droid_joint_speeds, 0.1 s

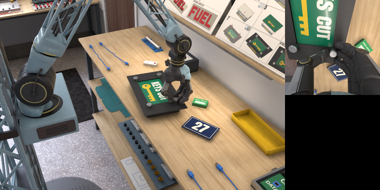R joints 13 27 10 117 -8 36 4, 631 -42 78, 0 0 -100, 100 -3 0, 20, tips 0 -21 176, 30 16 177, 0 23 179, -30 15 176. Torso joints 487. Camera 98 -1019 869, 29 77 -57, 93 -37 -2

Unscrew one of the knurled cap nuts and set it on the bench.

[0.38, 0.05, 0.45, 0.00, -0.34, 0.03, -1.55, 0.97, 0.000, 0.000, 0.000, 0.000, 0.000, 0.000, 0.000, 0.000, 0.000, 0.000, 0.000, 0.000, 0.000]
